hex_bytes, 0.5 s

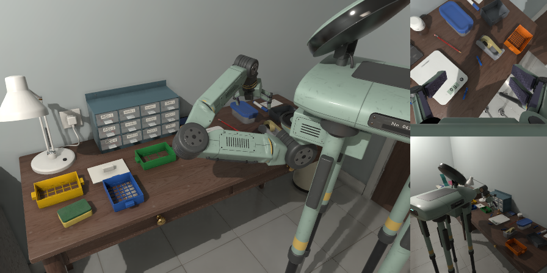R 224 535 1127, 28 83 48, 94 -14 -31, 120. Base. Camera 770, 2 53 85, 100 -3 0

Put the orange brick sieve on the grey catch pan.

A1AC38BCB6AF81DB10000800800800
